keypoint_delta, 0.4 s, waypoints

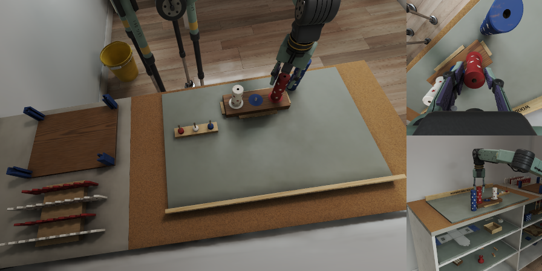R 224 545 428, 0 100 0, 86 0 -50, 44. Base. Camera 682, -7 92 40, 100 8 0

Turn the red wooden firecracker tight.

R500499500495501445504501556
